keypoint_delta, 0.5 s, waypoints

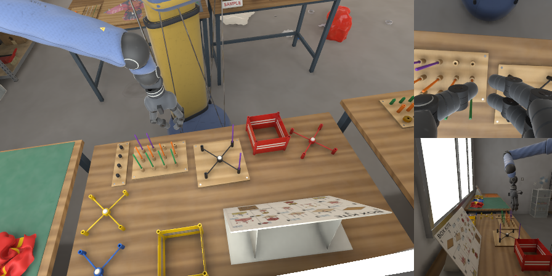R -187 666 575, 8 99 8, 99 -9 12, 14, tips 0 -19 177, 15 17 178, -15 17 178. Base. Camera 869, -5 80 60, 100 7 0

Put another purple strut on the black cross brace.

R384519495494499499503499500t500500500i500500500m500500500
